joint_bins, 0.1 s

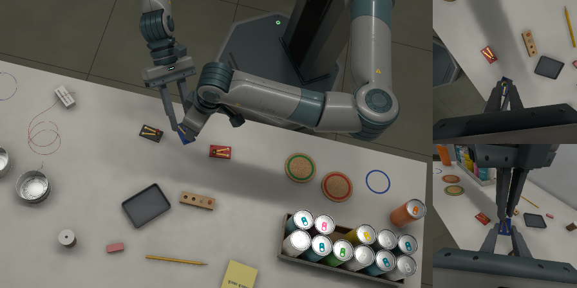R joints 86 -12 -98 60 -63 33 -43, 621 396 96, 1 80 -60, 99 9 13, 34. L joints 101 65 -99 101 91 -83 165, 609 436 115, 14 -3 -99, 78 63 9, 17. Torso joints 620. Camera 856 904 1305, -23 -32 -92, -92 37 10

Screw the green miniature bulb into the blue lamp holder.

128 128 128 128 128 128 128 0 128 128 128 128 128 127 130 28 128
